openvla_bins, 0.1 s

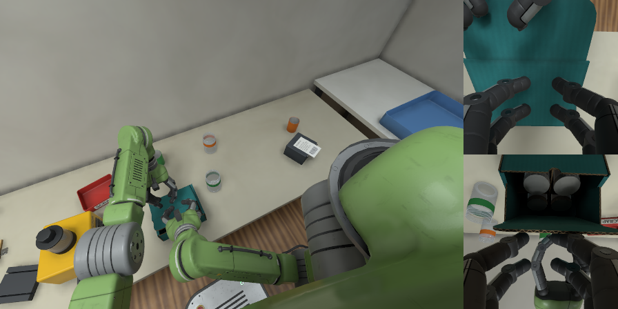R -169 184 659, -34 -14 93, -87 42 -25, 24, tips 19 -20 146, 18 20 147, -18 20 147, -18 -20 146. L -242 162 726, 16 82 55, -89 36 -27, 23, tips 19 20 146, 18 -20 146, -18 -20 146, -18 20 147. Base. Camera 857, 0 -59 -81

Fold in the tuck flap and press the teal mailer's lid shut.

128 128 128 128 128 128 48 128 128 128 128 128 128 128 128 128 128 128 128 131 128 130 124 129 128 47 128 128 128 128 128 128 128 128 128 128 128 128 128 128 128
